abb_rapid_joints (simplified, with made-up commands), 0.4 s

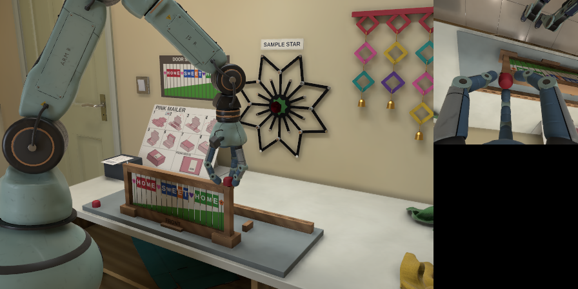R joints 31 14 115 6 45 -117, 352 -217 198, 0 0 -100, 15 99 0, 35, tips 0 -26 146, 22 13 146, -22 13 147. Torso joints 283. Base. Camera -364 -849 522, 71 66 -24, 68 -73 -2
MoveAbsJ [31.4,13.6,115.3,5.7,45.0,-116.5], v10, fine, tool0;
g_MoveTo 35.1;
Set_thumb [0.0,-25.7,146.4];
Set_index [22.1,12.9,146.4];
Set_middle [-21.8,12.9,146.9];
Set_torso [283.3];
Set_base [0.0,0.0,0.0];

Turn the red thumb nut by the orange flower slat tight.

MoveAbsJ [31.3,13.7,115.2,5.5,45.1,-160.9], v10, fine, tool0;
g_MoveTo 35.0;
Set_thumb [0.0,-25.6,146.5];
Set_index [22.6,12.9,146.4];
Set_middle [-21.7,12.9,147.0];
Set_base [-0.2,-0.2,0.0];
